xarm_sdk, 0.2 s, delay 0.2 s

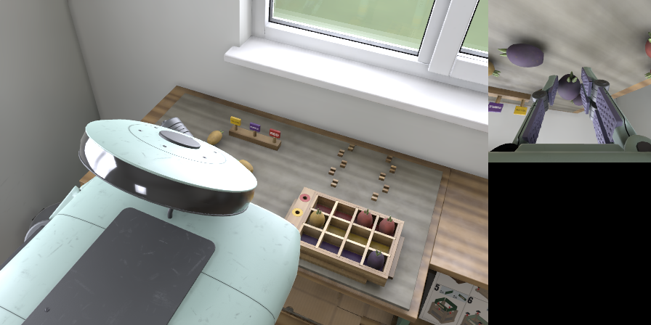R 547 283 90, 45 27 -85, -50 87 1, 34. Base. Camera -219 -288 1014, 64 31 -70, 44 -90 0
arm.set_servo_cartesian([546.7, 282.8, 89.7, 179.5, 31.5, -150.3])
arm.set_gripper_position(242)
base.move(0.0, 0.0, 0.0)

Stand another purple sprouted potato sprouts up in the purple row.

arm.set_servo_cartesian([539.1, 187.5, 101.8, 178.2, 16.0, -147.5])
arm.set_gripper_position(183)
base.move(-0.1, 0.1, 0.0)
